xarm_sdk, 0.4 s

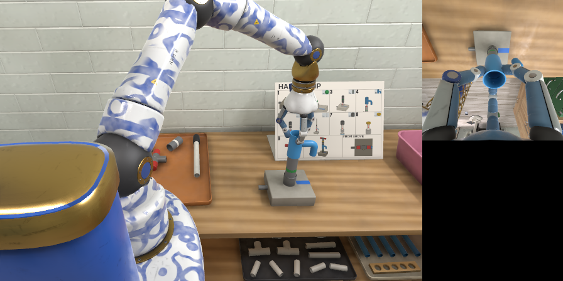R 381 -421 985, 1 -3 -100, -51 -86 2, 33, tips 0 -23 146, 23 14 146, -21 13 146. Base. Camera -340 -145 1442, 84 -3 -54, -4 -100 -1
arm.set_servo_cartesian([380.8, -420.7, 984.7, 178.9, -1.5, -30.8])
arm.set_gripper_position(199)
arm.move_thumb(0.0, -22.6, 145.7)
arm.move_index(23.0, 13.7, 146.3)
arm.move_middle(-20.9, 12.7, 145.9)
base.move(0.0, 0.0, 0.0)

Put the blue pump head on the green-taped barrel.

arm.set_servo_cartesian([380.4, -420.7, 952.3, 178.8, -1.5, -30.8])
arm.set_gripper_position(109)
arm.move_thumb(0.0, 4.4, 130.7)
arm.move_index(-13.7, -6.8, 119.3)
arm.move_middle(14.7, -6.0, 120.9)
base.move(-0.1, 0.0, 0.0)
